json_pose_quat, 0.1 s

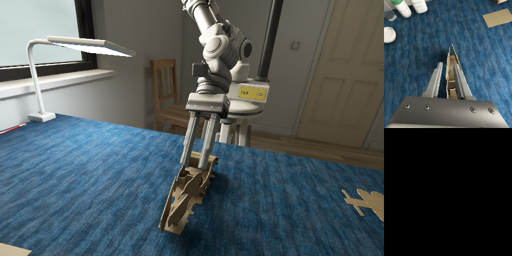R 732 -23 117, 61 -4 -79, -25 -96 -14, 28. Camera 1064 44 326, -90 -21 -38, -25 97 7
{"arm": {"position": [0.732, -0.023, 0.117], "rotation": [0.026, -0.936, 0.142, -0.321], "gripper": 0.028}}

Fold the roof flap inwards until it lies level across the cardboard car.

{"arm": {"position": [0.735, -0.020, 0.097], "rotation": [0.027, -0.936, 0.141, -0.321]}}
